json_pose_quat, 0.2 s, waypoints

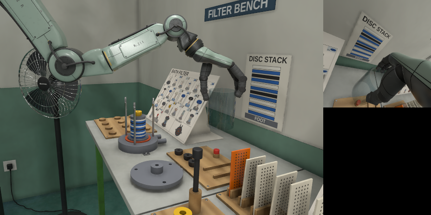R 750 170 215, 17 0 -99, 98 4 17, 84, tips 20 5 149, 27 107 150, 5 108 150, -16 103 145. Base. Camera 657 -651 353, -13 97 -23, 99 13 1
{"arm": {"position": [0.750, 0.170, 0.215], "rotation": [0.061, 0.692, 0.717, 0.061], "gripper": 0.084, "thumb": [0.020, 0.005, 0.149], "index": [0.027, 0.107, 0.150], "middle": [0.005, 0.108, 0.150], "ring": [-0.016, 0.103, 0.145]}, "base": [0.000, 0.000, 0.000]}

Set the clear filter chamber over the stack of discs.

{"arm": {"position": [0.704, 0.177, 0.233], "rotation": [0.056, 0.691, 0.718, 0.054], "gripper": 0.069, "thumb": [0.020, 0.023, 0.149], "index": [0.026, 0.095, 0.150], "middle": [0.005, 0.103, 0.149]}}
